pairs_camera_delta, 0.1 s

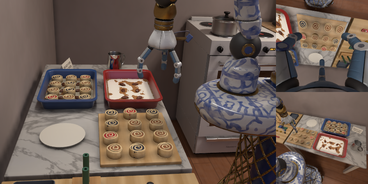R 73 -62 1059, -4 90 43, -25 40 -88, 115, tips 0 -66 147, 56 33 147, -56 32 147. Base. Camera 631, 5 -91 -41

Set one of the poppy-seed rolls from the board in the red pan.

position x=-9 y=+19 z=-10 rotation rx=-0.2 ry=-5.0 rz=-2.3 grip=-17 thumb thumb_x=+0 thumb_y=+5 thumb_z=+0 index index_x=-10 index_y=-6 index_z=+0 middle middle_x=+10 middle_y=-6 middle_z=+0 | base forward=+0 left=+0 turn_left=+0.0
